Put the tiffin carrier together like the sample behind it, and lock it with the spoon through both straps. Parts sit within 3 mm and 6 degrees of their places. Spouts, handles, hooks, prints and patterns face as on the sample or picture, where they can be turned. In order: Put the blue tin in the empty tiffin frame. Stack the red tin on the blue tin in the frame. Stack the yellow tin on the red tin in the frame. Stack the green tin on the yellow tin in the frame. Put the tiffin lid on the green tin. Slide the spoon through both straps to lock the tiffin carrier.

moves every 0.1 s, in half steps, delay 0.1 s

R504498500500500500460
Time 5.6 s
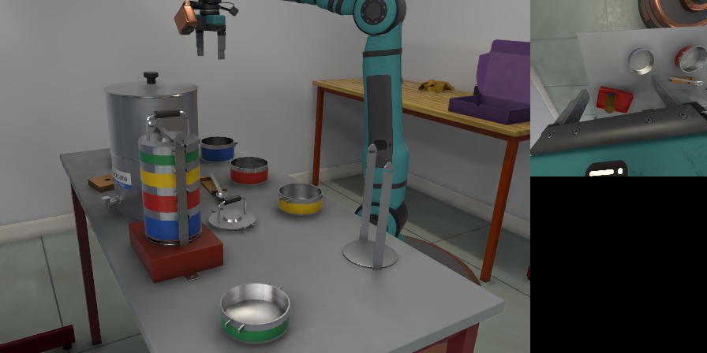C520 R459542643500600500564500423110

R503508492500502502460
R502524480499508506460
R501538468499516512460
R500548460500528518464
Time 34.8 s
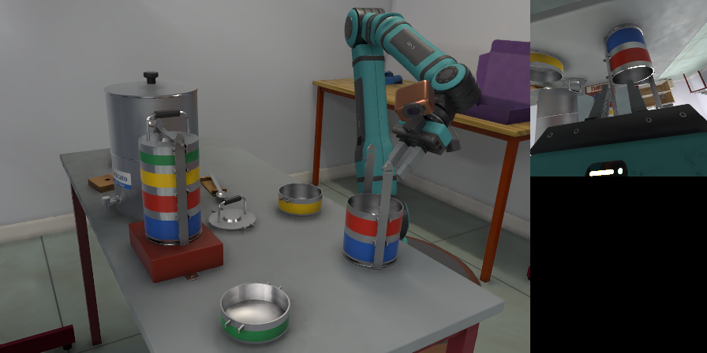C520 R569582481439571464549498413030

R385538596504552498500
R377542579502550498500
R374544567502548498500
R371546557502542500500
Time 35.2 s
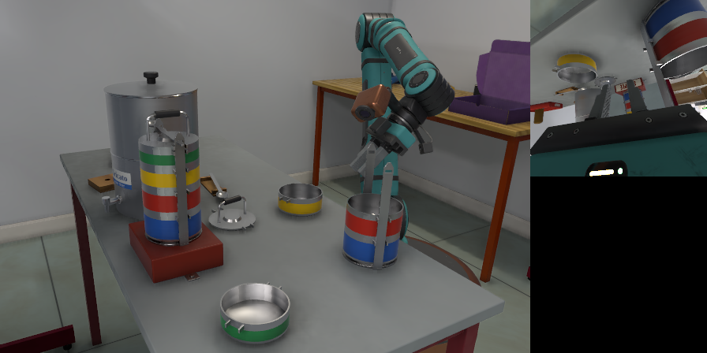C520 R553588497434573482525499403030

R371550544502532500500
R382548536
R405544524502510502500
R434532515
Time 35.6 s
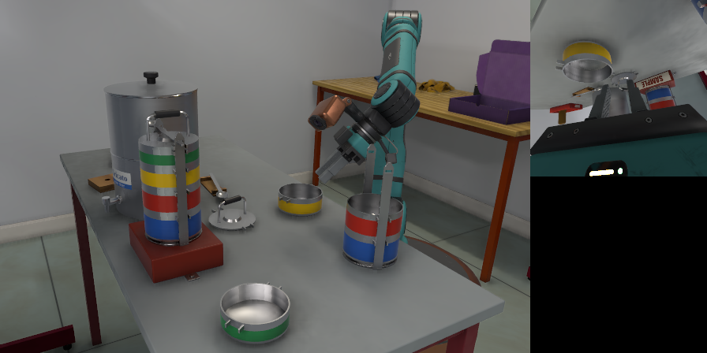C520 R534595504433574495506499400030

R463520508
hold
hold
hold
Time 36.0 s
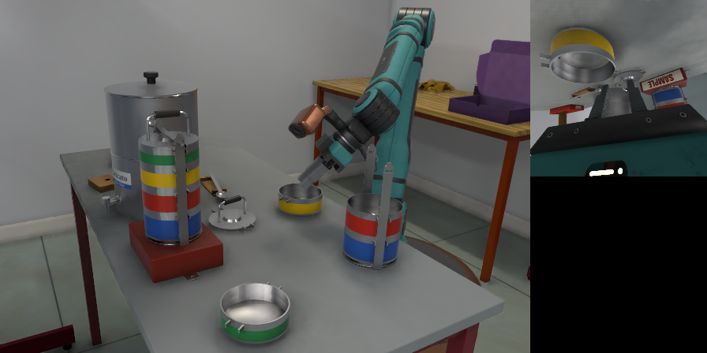C520 R525599506432573497504500400030

hold
R496516502500502500500
R492536503500504500500
R490558503
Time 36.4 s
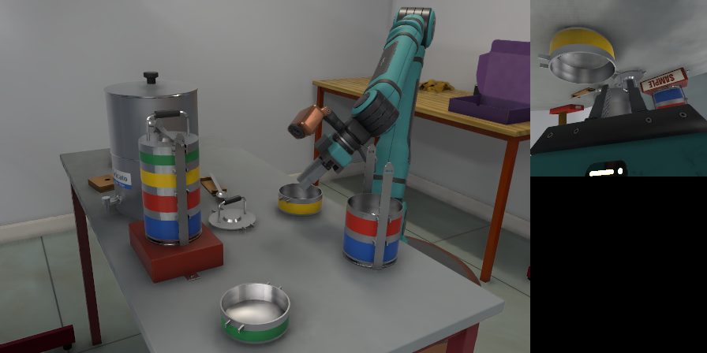C520 R525600506432573497504500400030

R492570503
R496564502
R500550502
hold
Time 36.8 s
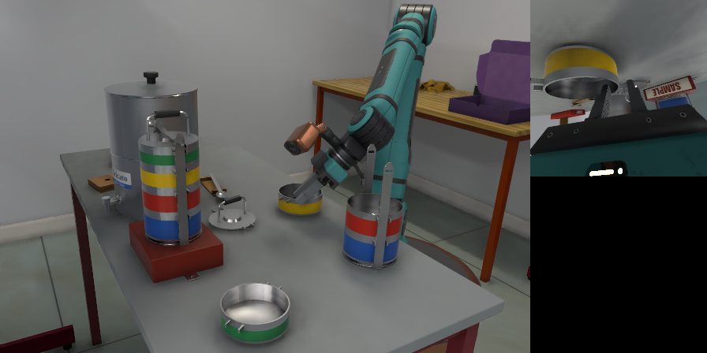C520 R523610506432573498503500400030

R502514502
hold
R500500500500502498470
hold
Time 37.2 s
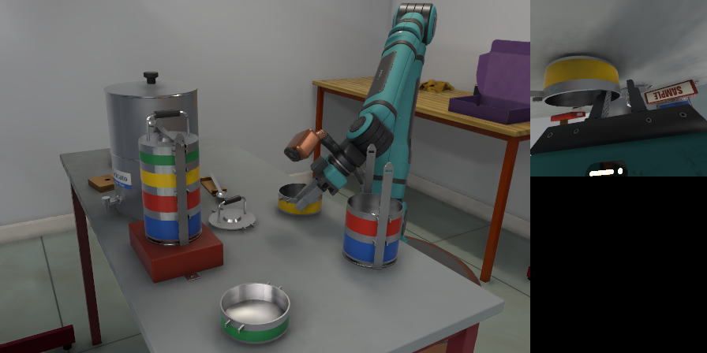C520 R524613507432573498503500400030

hold
R502498500500500500500
hold
hold
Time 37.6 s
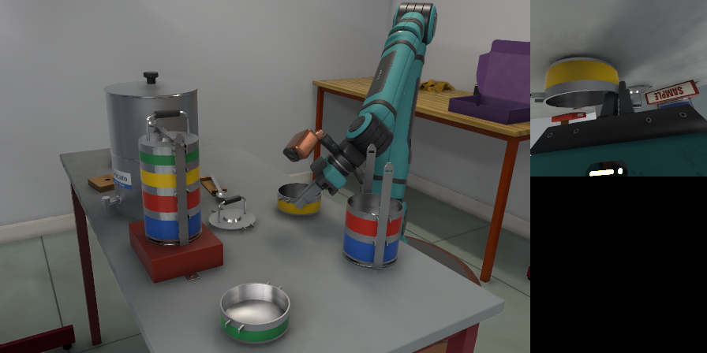C520 R523613506432574499502500400005

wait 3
R502498500
hold
hold
R502476500
R504452498
R513416487500496500500
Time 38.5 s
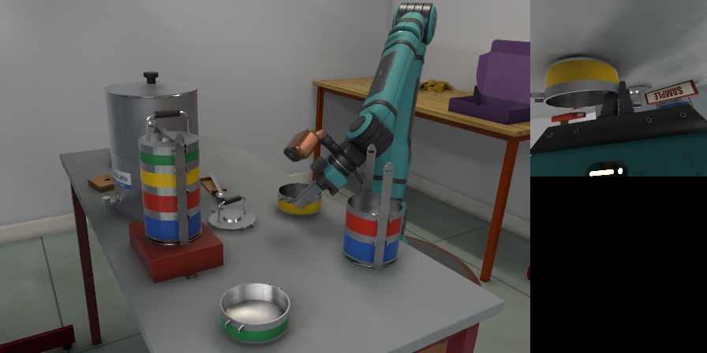C520 R524613506432573499502500400005

R527390477500492500500
R538372462500480502500
R550364451500470500500
R555364441500462500500
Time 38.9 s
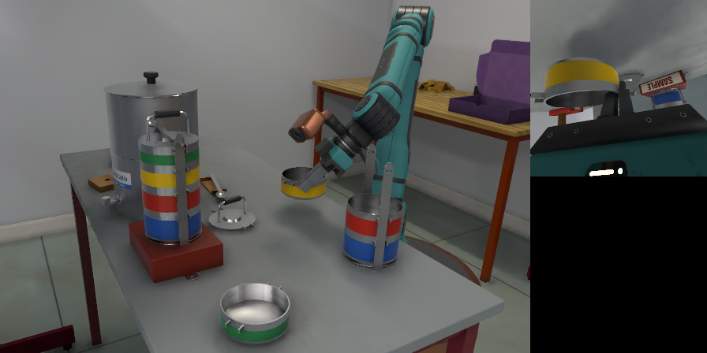C520 R526598504432573496506500400005

R557364438500456500500
R557368434500454500500
R558368430500454500500
R558370426500454500500
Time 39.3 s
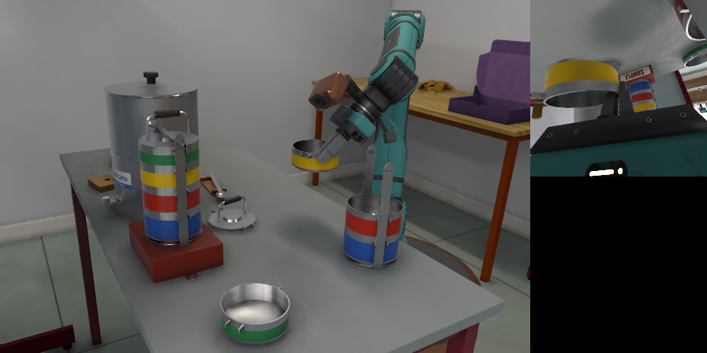C520 R535578494434573482526500403005

R559374420500454500500
R562384410498454500500
R567400399498454500500
R577430386498452500500
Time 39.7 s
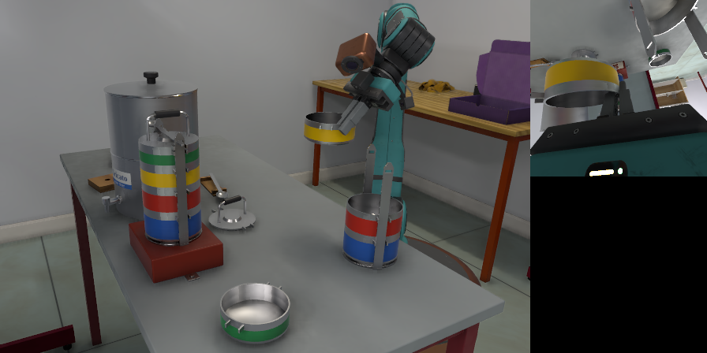C520 R543559483440574468548501412005

R586460376500454500500
R594490375500460500500
R595508381500468500500
R583516402498478500500
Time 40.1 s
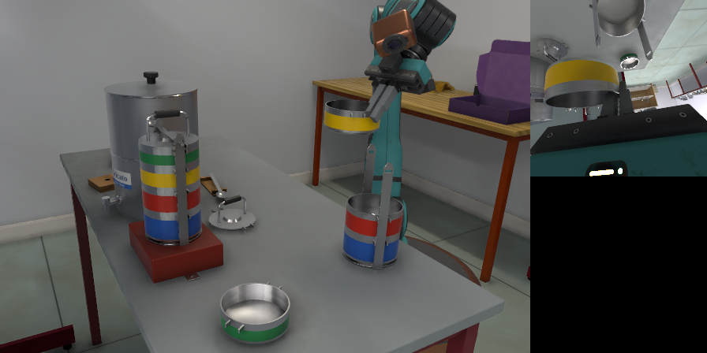C520 R555550465450573455567501426005

R564520428
R541514458
hold
hold
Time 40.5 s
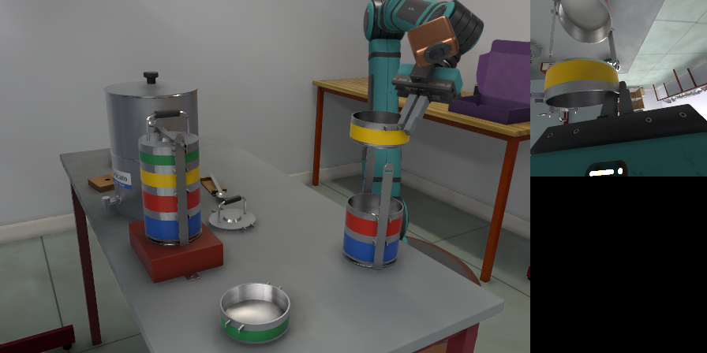C520 R566553452454573450574500433005

hold
hold
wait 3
R498504502500498500500
R496512502
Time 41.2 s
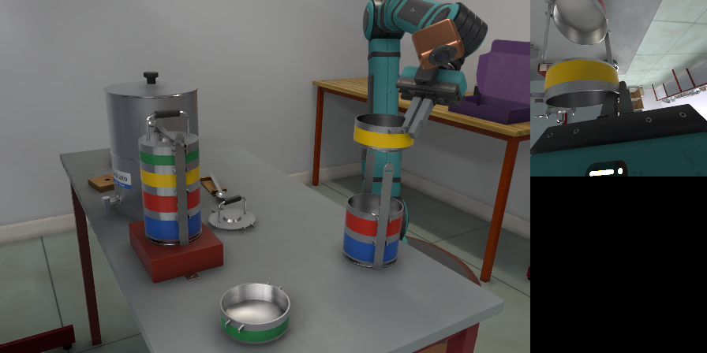C520 R567554451455573449574500433005

R496526502500498498500
R498538502
R502554502
R502566504
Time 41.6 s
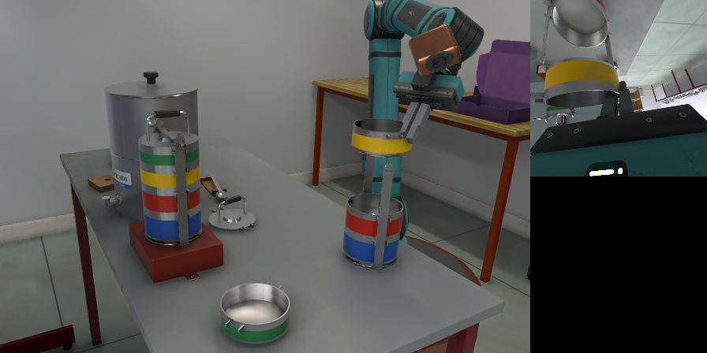C520 R566557451456574449575499434005

R502574502
R502578504
R502578502
R502576502
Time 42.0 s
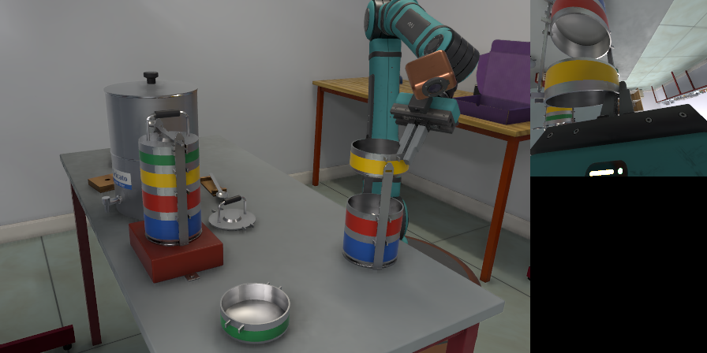C520 R566568451456574449575499434005

R502572502
R502564502
R502552502
R502540502
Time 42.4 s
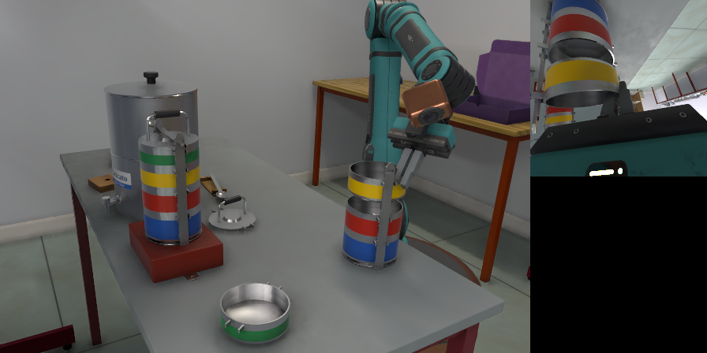C520 R566579451456574449575499434005

R502528502
R502518502
R502510502
hold
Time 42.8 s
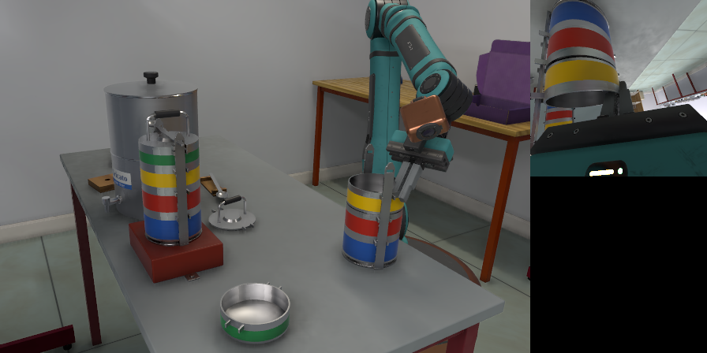C520 R566585451456574449575499434005

hold
hold
R502500502500500500525
hold
hold
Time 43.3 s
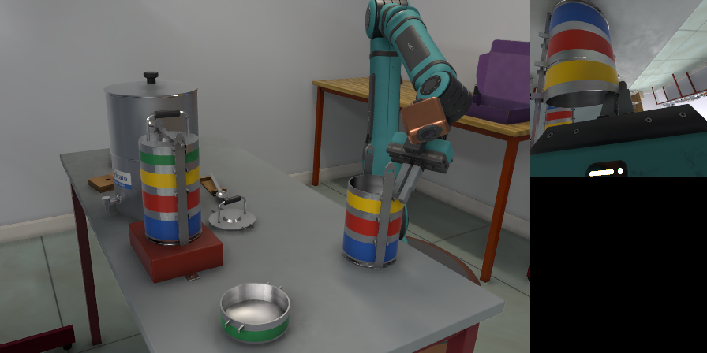C520 R566586452456574449575499434011

hold
R500486502
R500464502
R502432504
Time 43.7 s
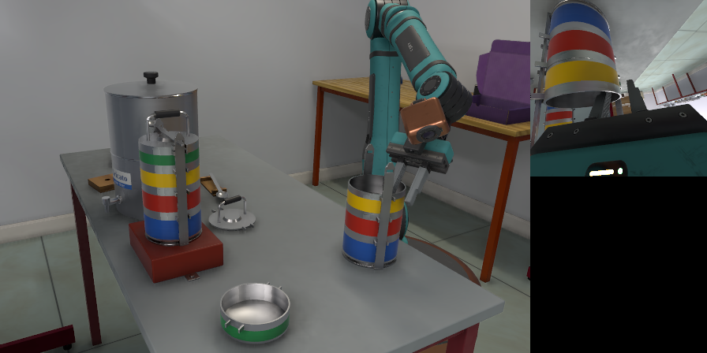C520 R566585452456574449575499434030

R507400509
R501378510
R491368507
R464382494500498500500
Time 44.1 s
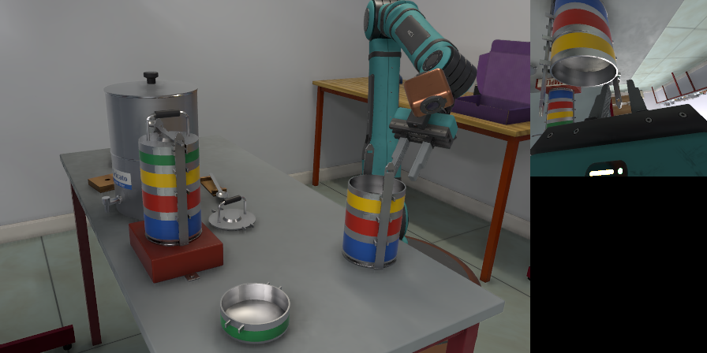C520 R567571453456574449575499434030

R434408475498494502500
R406446456498488502500
R388480440496480504500
R381508431496474504500
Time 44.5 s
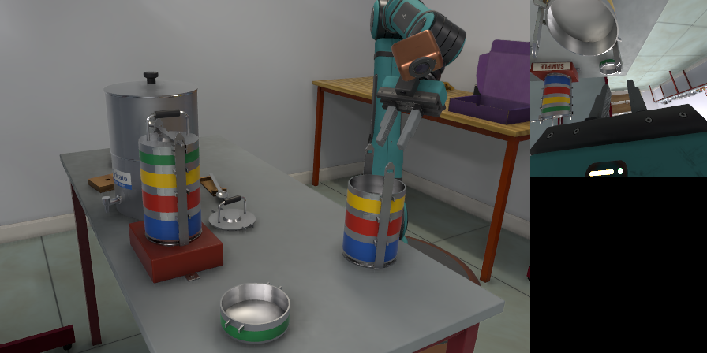C520 R557558449458573447577499437030

R379526427494470503500
R379540425491468505500
R381548425491468505500
R383556425491468505500
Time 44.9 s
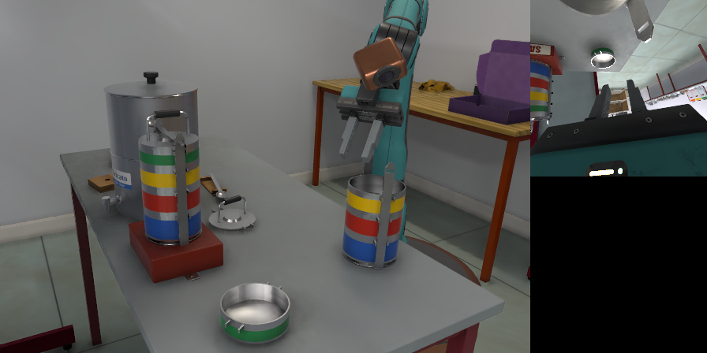C520 R539562437466572439586498450030

R387560428493468505500
R389566428494468503500
R391570428494468503500
R395572428492468503500
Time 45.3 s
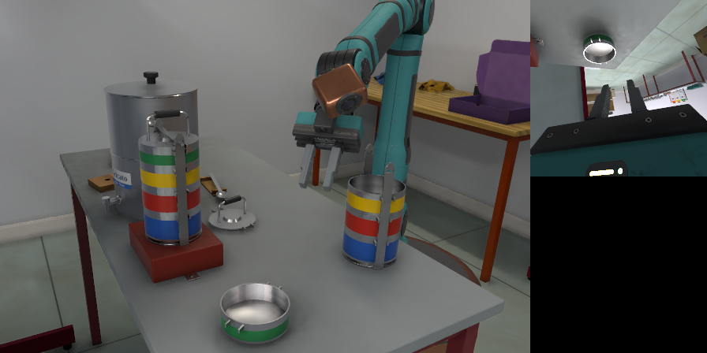C520 R522571426476569432594498465030

R397574429491468505500
R399578431491468505500
R401580433493470505500
R401582433494474503500
